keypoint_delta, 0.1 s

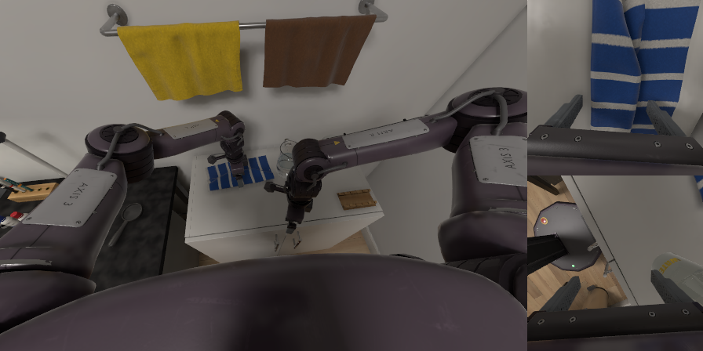R 98 583 214, -1 100 0, 23 1 97, 110. L -111 658 424, -1 100 0, -23 0 97, 100. Base. Camera 1041, 0 84 54, 100 0 0

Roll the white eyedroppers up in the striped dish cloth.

R500500500 L500511499499500501499500501 B500500500
